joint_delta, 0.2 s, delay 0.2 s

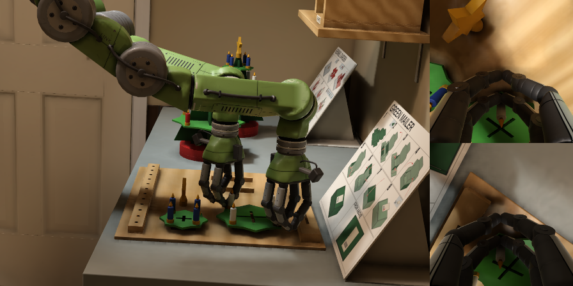R joints 15 20 22 44 147 104 -64, 566 -336 44, 0 -1 -100, -96 -27 0, 0, tips 18 -7 146, 18 6 146, -18 6 146, -18 -8 146. L joints -42 40 4 35 152 95 39, 489 -166 39, 0 0 -100, 90 44 0, 0, tips 18 7 146, 18 -6 146, -18 -6 145, -18 6 145. Torso joints 822. Base. Camera -87 -1564 578, 36 90 -26, 93 -35 6

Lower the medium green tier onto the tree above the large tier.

R488465556531464580471500t500503498i500497499m500497499r500506498 L508431577574454605444500t500498499i500503499m500503499r500497500 B500500500
